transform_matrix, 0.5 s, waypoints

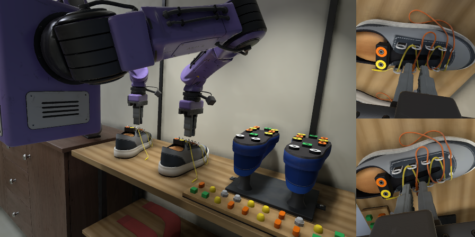R 523 -116 931, -1 1 -100, 100 5 -1, 13. L 513 164 931, 0 0 -100, 92 38 0, 13. Base. Camera -131 -578 1124, 77 61 -17, 63 -78 5
right matrix: -0.053 0.999 -0.006 0.523 0.999 0.053 0.005 -0.116 0.006 -0.005 -1.000 0.931; gripper: 0.013
left matrix: -0.383 0.924 -0.001 0.513 0.924 0.383 0.001 0.164 0.001 0.000 -1.000 0.931; gripper: 0.013
base: 0.000 0.000 0.000

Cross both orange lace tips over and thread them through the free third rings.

right matrix: -0.056 0.998 -0.005 0.517 0.998 0.056 0.003 -0.148 0.003 -0.005 -1.000 0.930
left matrix: -0.383 0.924 -0.001 0.524 0.924 0.383 0.002 0.135 0.002 -0.001 -1.000 0.930
